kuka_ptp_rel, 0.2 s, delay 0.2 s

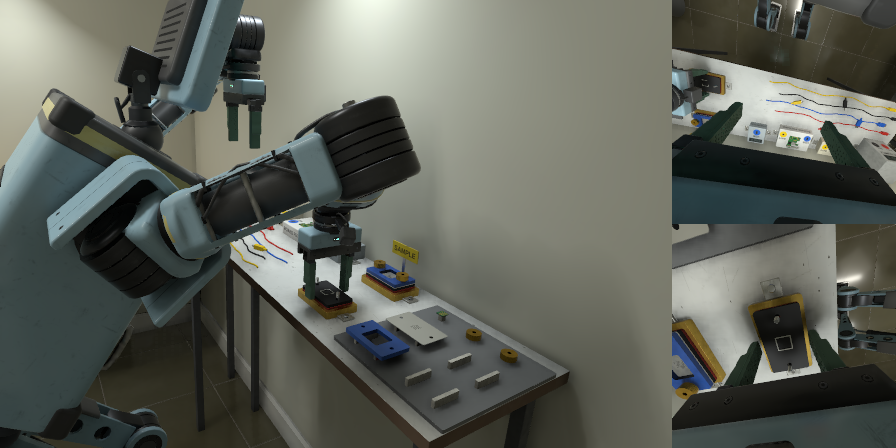R joints -17 138 55 124 111 -70 -21, 424 -193 32, 0 1 -100, -100 0 0, 66. L joints 160 22 -74 100 -50 109 -90, 360 64 283, 0 0 -100, 0 100 0, 110. Torso joints 297. Base. Camera -10 -863 402, 53 80 -29, 84 -54 5

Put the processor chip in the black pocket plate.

R: PTP_REL {A1 1.23, A2 -0.16, A3 0.74, A4 -0.44, A5 1.67, A6 -1.27, A7 -0.71}
R: GRIP(71.1)
